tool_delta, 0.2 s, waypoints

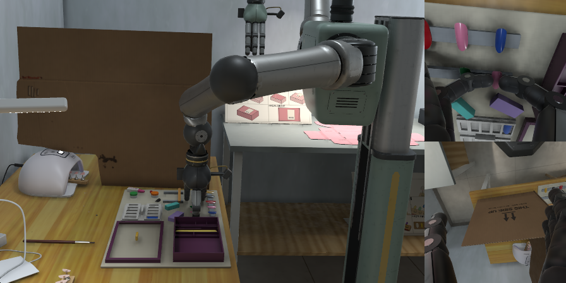R 143 132 1674, 0 100 0, -2 0 -100, 126, tips 0 -75 145, 23 74 147, 0 74 147, -23 74 147. L -28 553 1255, 0 100 4, 6 4 -100, 5, tips 0 13 128, 23 -94 137, 0 -10 130, -23 -94 136. Base. Camera 565, 1 27 96, 100 -3 0

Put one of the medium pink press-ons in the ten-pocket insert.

R500500500 L500500496500500500497t500500500i500497497m500502499r500502501 B500500500
